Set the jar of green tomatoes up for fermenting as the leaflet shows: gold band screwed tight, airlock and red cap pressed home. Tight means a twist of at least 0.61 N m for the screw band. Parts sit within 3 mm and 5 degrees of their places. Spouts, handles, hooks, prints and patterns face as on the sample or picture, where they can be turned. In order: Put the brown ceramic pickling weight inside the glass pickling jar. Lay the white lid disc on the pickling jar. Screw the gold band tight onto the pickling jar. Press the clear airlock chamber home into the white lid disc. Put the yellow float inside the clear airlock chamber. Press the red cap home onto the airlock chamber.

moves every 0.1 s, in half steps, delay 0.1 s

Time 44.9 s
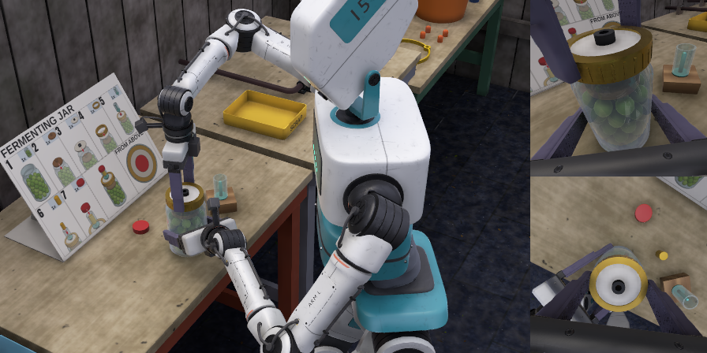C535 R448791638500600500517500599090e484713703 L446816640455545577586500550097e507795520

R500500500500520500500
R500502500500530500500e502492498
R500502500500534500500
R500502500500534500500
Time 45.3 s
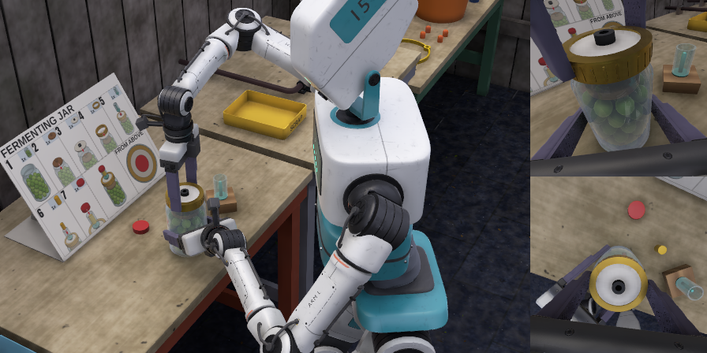C535 R448791638500600500536500593090e484712703 L446816640455545577587500550097e507795520

R500504500500534500500
R500504500500532500500
hold
hold
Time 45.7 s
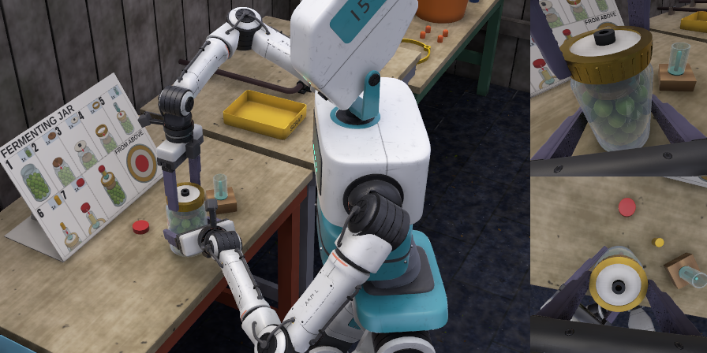C535 R448791638500600500546500589090e484712703 L447816641460545580589500545097e504792518

R498504500500518500515
hold
hold
hold
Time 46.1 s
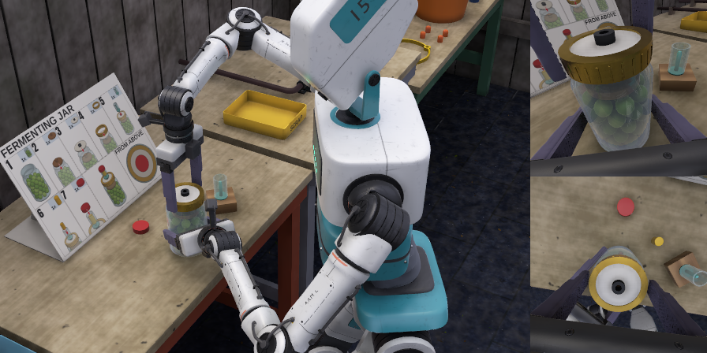C535 R448792638500600500550500587105e484712703 L446816640456545578587500549097e506795520

hold
hold
R500484500
R500466502
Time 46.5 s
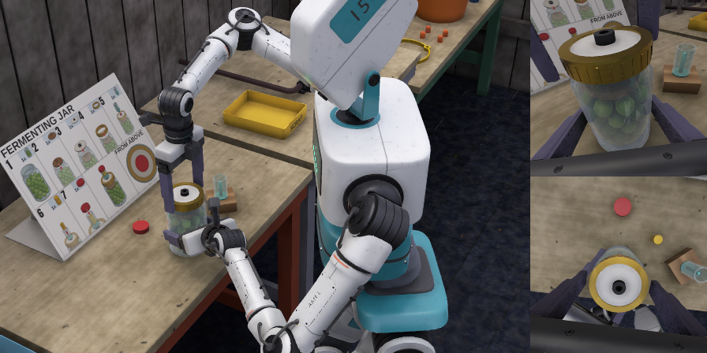C535 R448791638500600500552500585105e484711703 L446816641455545577586500551097e507796520

R504448508e514474507
R509438520
R522450545
R534472570
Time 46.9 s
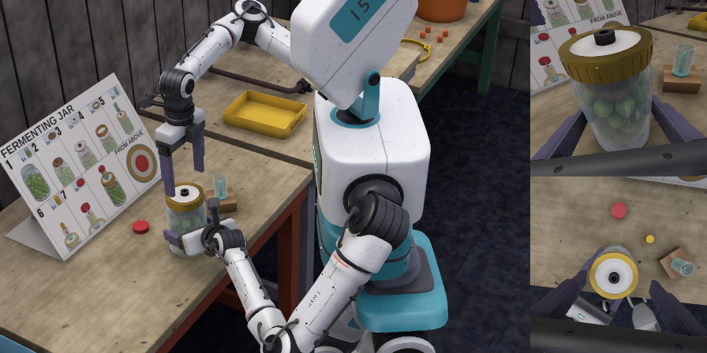C535 R450779643499600500553500585105e489707707 L446816641455545577586500550097e507795520

R539496584
R541516588
R541534586e566530567
R539546584e565534559
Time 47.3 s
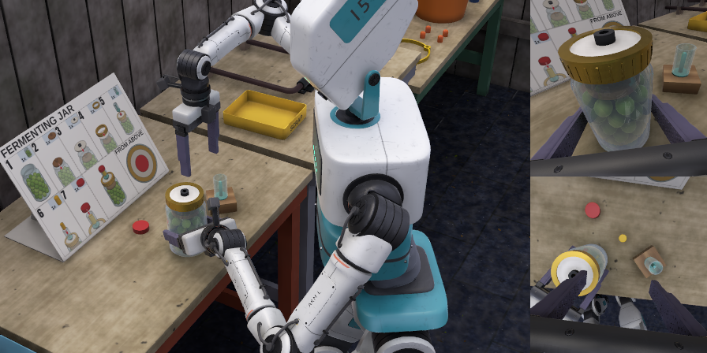C535 R459782662499600500553501585105e503712723 L446816640455545577586500550097e507795520

R534556574
R531564564
R523564547
R514558531
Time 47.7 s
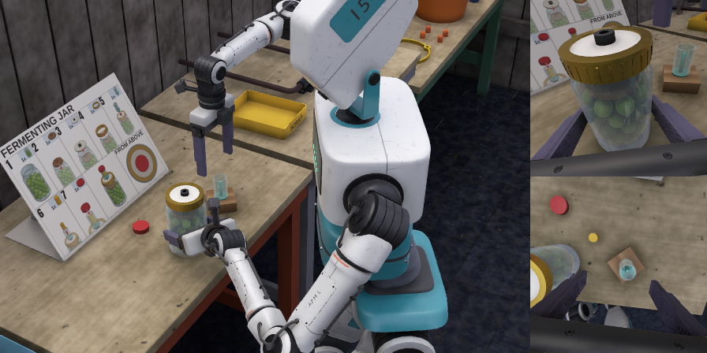C535 R466795676500600500553500585105e515722733 L446816641455545577586500550097e507795520

R507544516
R504528506
R500512500
hold
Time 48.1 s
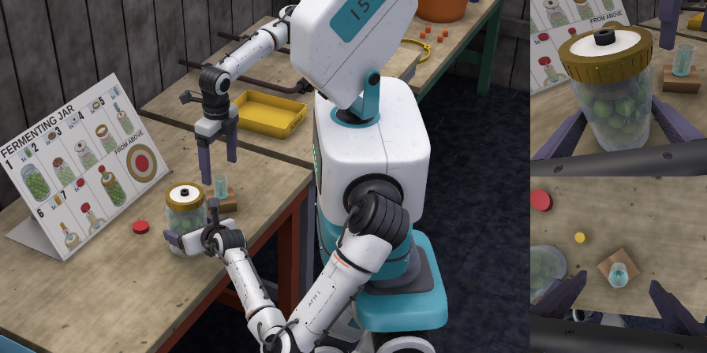C535 R467802678500600500552500585105e516724734 L446816640455545577586500550097e507795520

hold
R500512500500500500460
R500528500500500500460
R500542500500500500460
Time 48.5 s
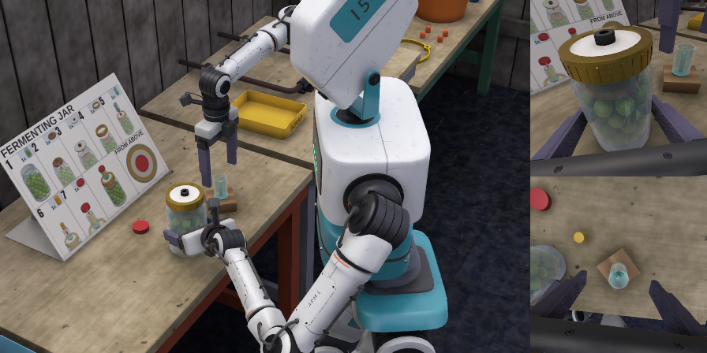C535 R467805678500600500552500585105e516725734 L446816640455545577586500550097e507795520

R500548500
R500538500500500500466
R500522500
R500510500
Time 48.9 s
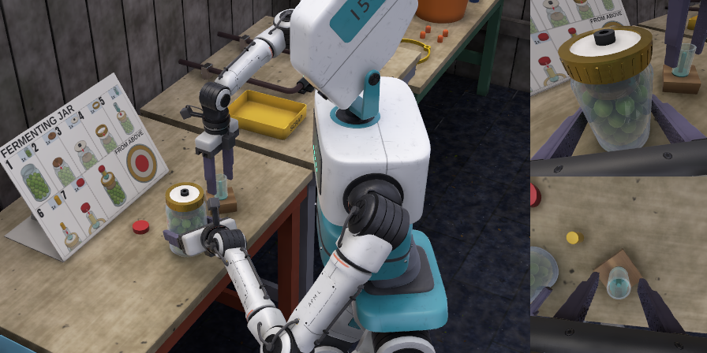C535 R467813678500600500552500585065e514727733 L446816640455545577586500550097e507795520

Re500494500
hold
hold
hold
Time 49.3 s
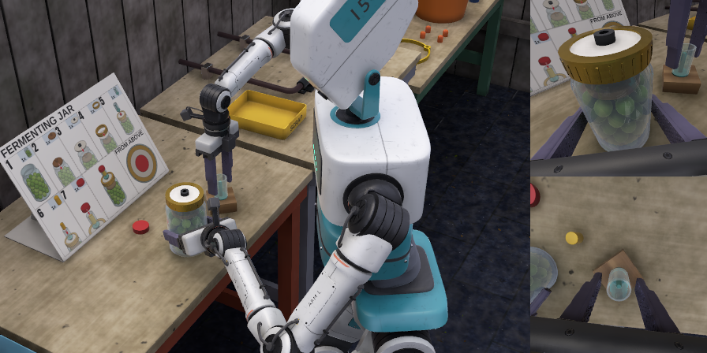C535 R467813678500600500552500585056e514727733 L446816640455545577586500550097e507795520

hold
R500500500500500500473
hold
hold
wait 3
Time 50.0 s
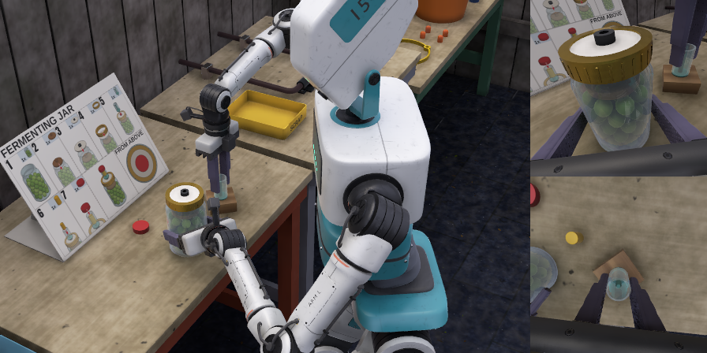C535 R467813678500600500552500585034e514727733 L446816640455545577586500550097e507795520

hold
R500500502500500500493
R500500502500500500504
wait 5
R500484500
R500462498
R498434494
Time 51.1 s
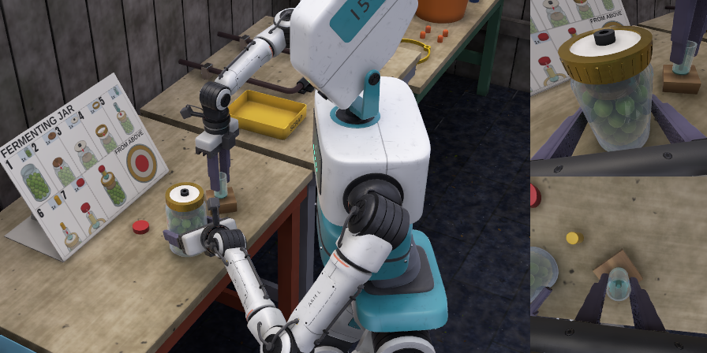C535 R466809678500600500553500585035e515726733 L446816640455545577586500550097e507795520

R495412486
R486404471e481462485
R480408457e465452474
R473416445e452452463
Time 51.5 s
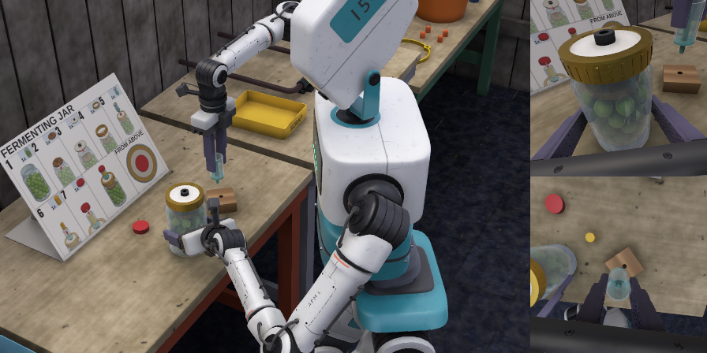C535 R464789672500600500552500585035e511718730 L446816640455545577586500550097e507795520

R471424437e450448455
R466430430
R464436422
R462448418
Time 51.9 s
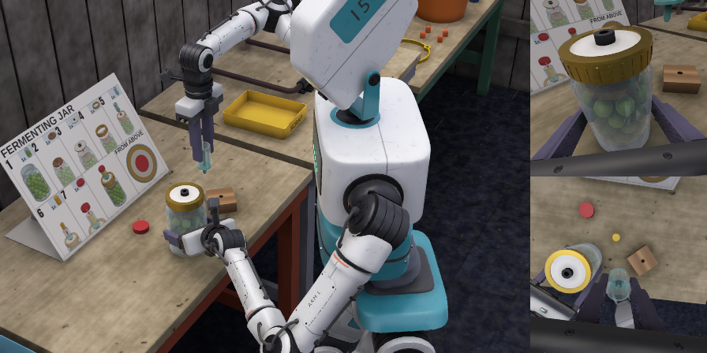C535 R457773656500600501553499585035e499707718 L446816641455545577586500550097e507795520

R462458418
R464478426
R471496439e467486448
R482510463e480494469
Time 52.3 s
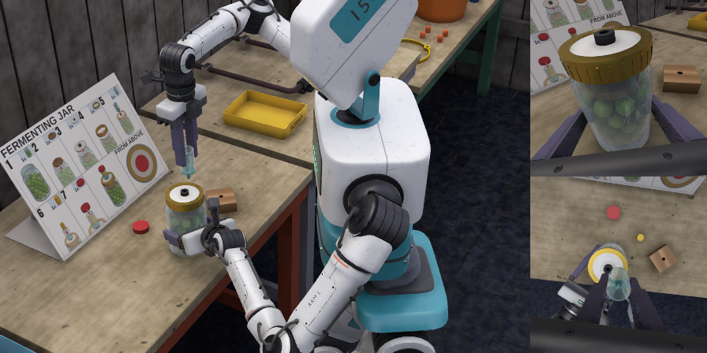C535 R449768640501600501552499585035e489702703 L446816641455545577586500550097e507795520

R491518484e491502490
R498514496
hold
hold
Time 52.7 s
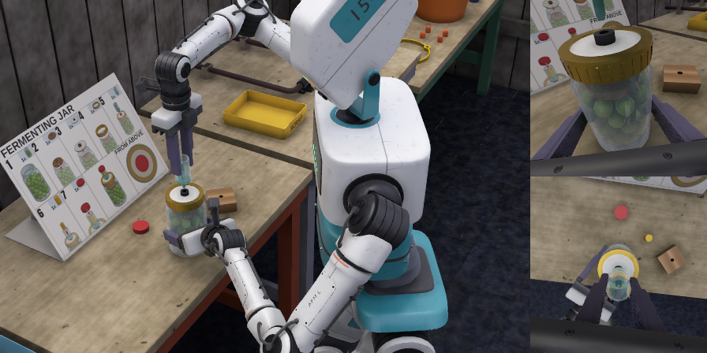C535 R448770638500600500553500585035e487702702 L446816641455545577586500550097e507795520

hold
R500508502500500500490
R500516500
R500520500
R502522500
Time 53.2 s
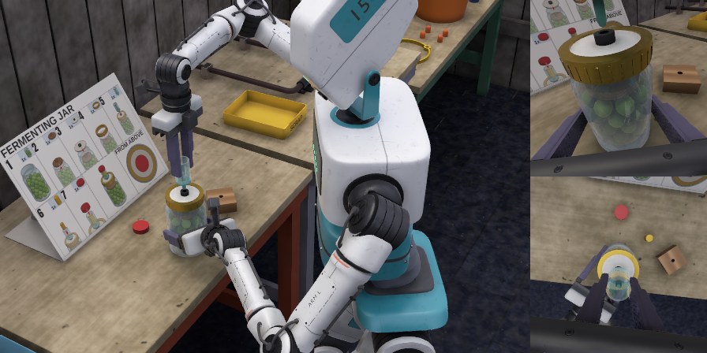C535 R448772638500600500553500585035e487703702 L446816641455545577586500550097e507795520

R502524500
R500524502
R500522502
R500522500
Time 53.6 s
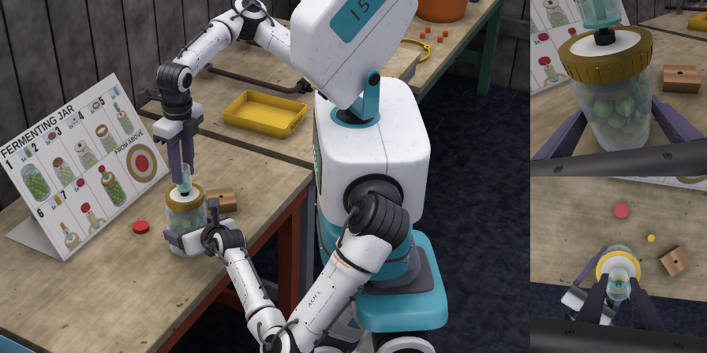C535 R448778638500600500552500585034e486706703 L446816641455545577587500550097e507795520

R500522500
R500532500
R500536502
R500538502
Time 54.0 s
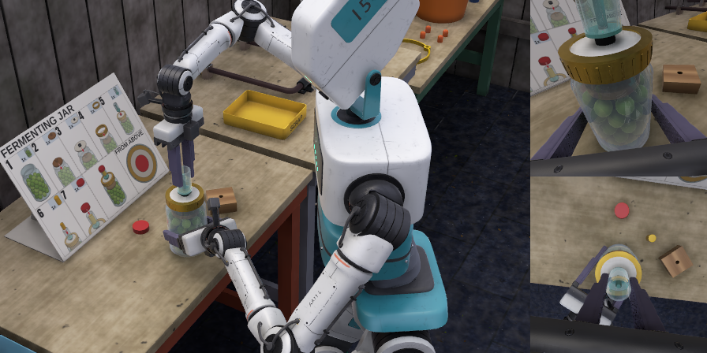C535 R448778638500600500553500585034e486706702 L446816640455545577586500550097e507795520

hold
hold
R500526502
R500514502
R500504502
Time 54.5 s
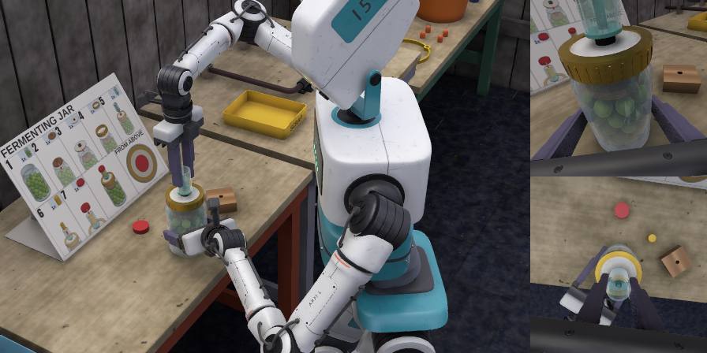C535 R448778638500600500553500585034e486706702 L446816640455545577586500550097e507795520

R500496502
R500494502
hold
hold
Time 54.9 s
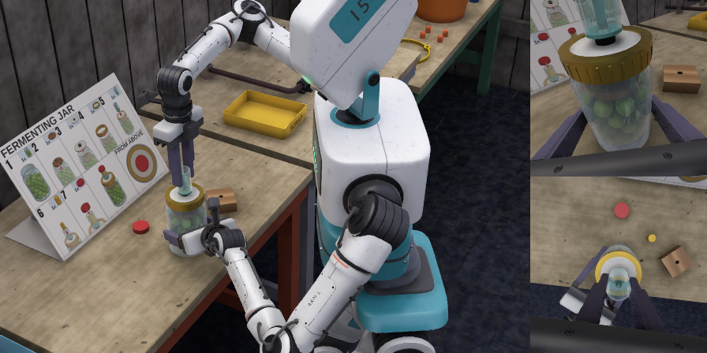C535 R448778638500600500553500585034e486707703 L446816641455545577586500550097e507795520

hold
R500494500500500500514 L500500498500500500531
hold
hold
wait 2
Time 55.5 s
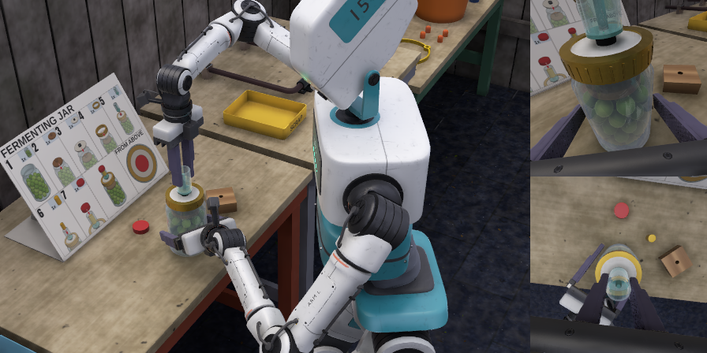C535 R448778638500600500553501585048e486706703 L446816640455545577586500550128e507795520

hold
hold
hold
R502502500
hold
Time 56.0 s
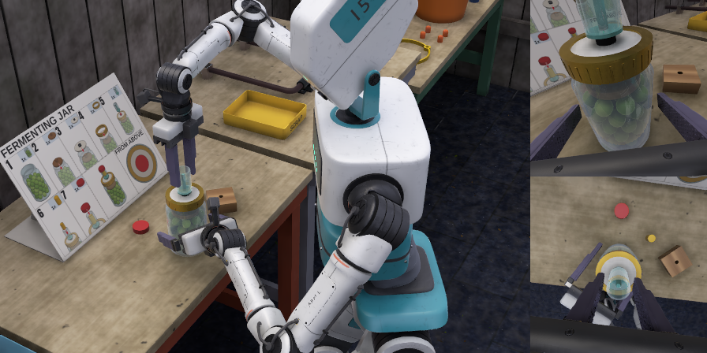C535 R448778638500600500553500585048e486706703 L446816640455545577586500550128e507795520

hold
R500484500e504486496 L502498496
R500462500 L506494492
R498440506 L511490483
R495430518 L515484475
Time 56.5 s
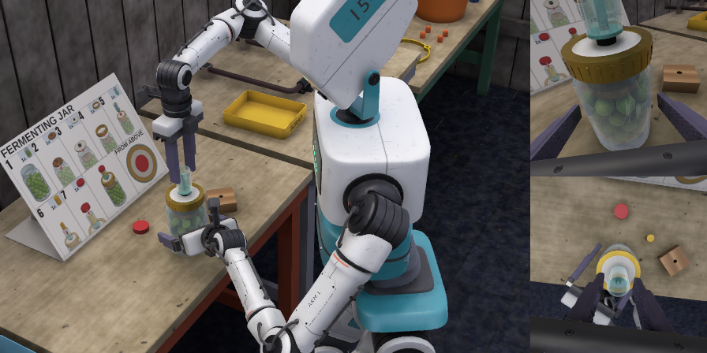C535 R448772638500600500553500585048e488703702 L447815639455545577586500550128e508795518

R492452540 L520480467
R489486559500502500500 L522478463
R486528571500504500500 L520480463
R484562575502504500500e520530543 L518480467
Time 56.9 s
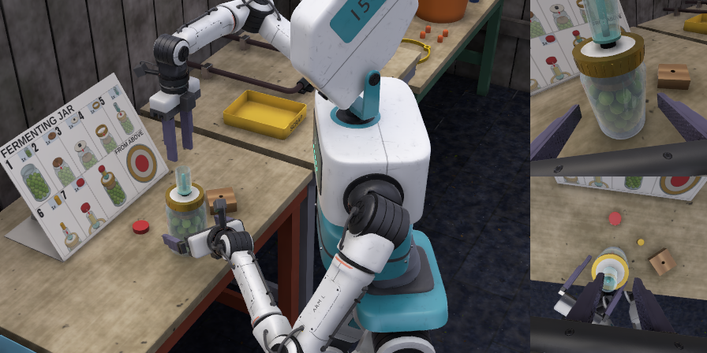C535 R446764648500600499554501584048e492704709 L452811631455545577586500550128e511793510

R487582565502504500500e516536537 L517480473
R489592551500504500500e512540531 L513480477
R492600538500506500500 L513474477
R494602530 L513466477
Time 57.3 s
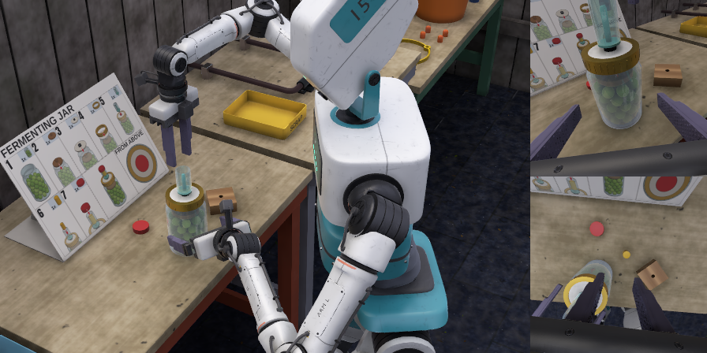C535 R443783661500600500556500583048e495713717 L455806625455545577586500550128e512791504

R495602522500504500500 L513466479
R497600516500504500500e492538504 L511468481
R499590510500504502500e492530500 L507474486
R498574504500502502500e492526498 L505480490
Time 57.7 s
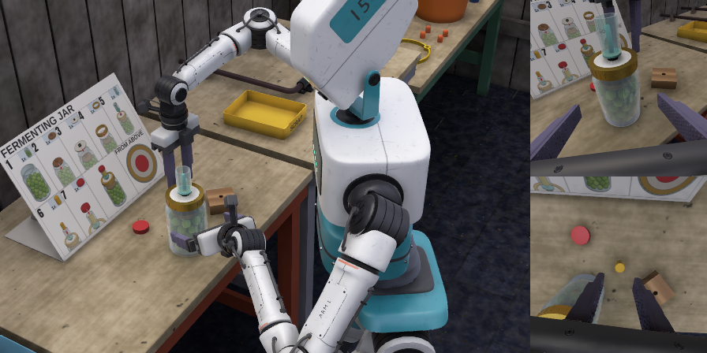C535 R442806666501600500559500581048e493721718 L458799621455545577586500550128e512788500

R500552502e492520496 L504486492
R500530500e496512498 L502492496
R500514500e498504498
hold
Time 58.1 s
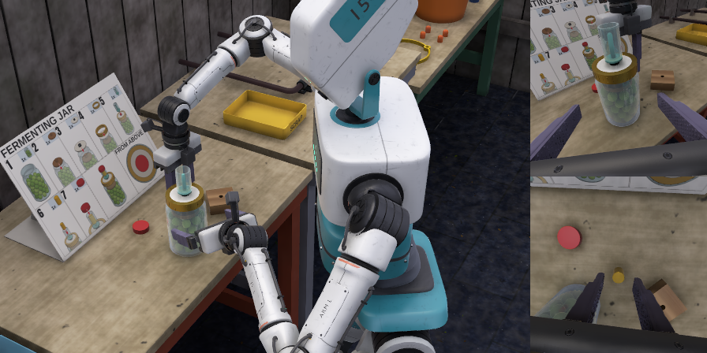C535 R442816666500600500559500580048e492724717 L459796619455545577586500550128e512787499

hold
hold
R498510500
R498520500
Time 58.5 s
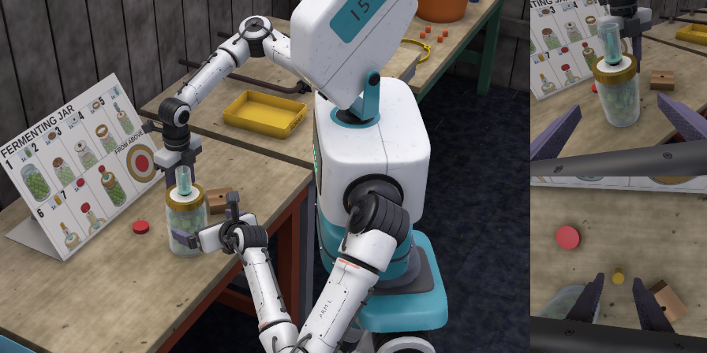C535 R442817666500600500559500580048e492725717 L459796619455545577586500550128e512787499

R500524500 L500500500
R500518500
R500510500
hold
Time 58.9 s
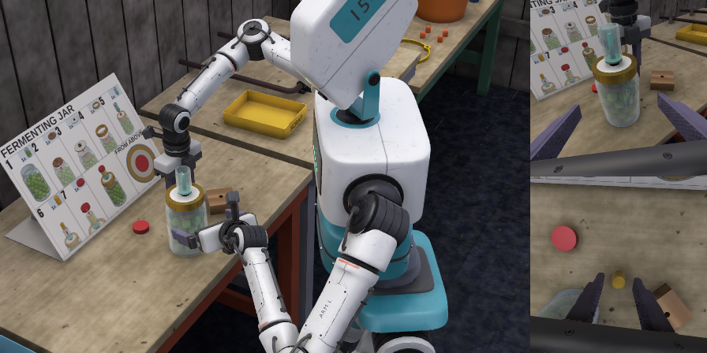C535 R442821666500600500559500580048e491727717 L459796619455545577586500550128e512787499

hold
hold
R500500500500500500469
hold
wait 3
